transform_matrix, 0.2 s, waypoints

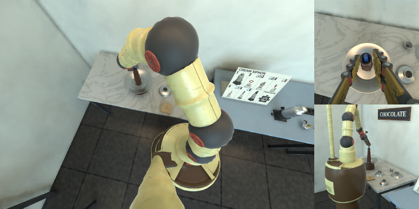R 618 361 372, 58 2 -81, 4 -100 0, 32. Camera 35 197 1069, 36 -1 -93, -1 -100 0
matrix: 0.814 0.044 0.579 0.618 0.037 -0.999 0.024 0.361 0.580 0.002 -0.815 0.372; gripper: 0.032

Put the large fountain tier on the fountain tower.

matrix: 0.815 0.021 0.579 0.601 0.019 -1.000 0.010 0.332 0.579 0.003 -0.816 0.378; gripper: 0.072
